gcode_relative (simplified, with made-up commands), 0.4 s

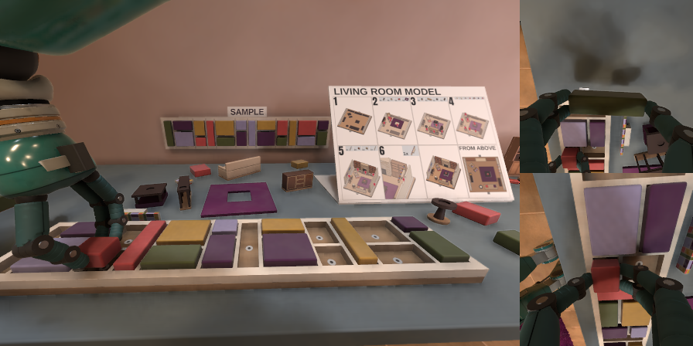R 432 179 54, -2 -16 -99, 99 -11 0, 30, tips 0 -24 145, 12 23 146, -12 23 146. L 535 346 105, 1 0 -100, 99 -15 1, 95, tips 0 58 146, 12 -54 147, -12 -54 147. Base. Camera 197 -14 229, 93 -14 -33, -15 -99 0

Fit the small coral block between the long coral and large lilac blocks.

T1 G91 G1 X0.1 Y-0.4 Z-6.2 A0.0 B0.0 C0.0 S15.3
T2 G91 G1 X0.0 Y0.0 Z0.0 A0.0 B0.0 C0.0 S80.1
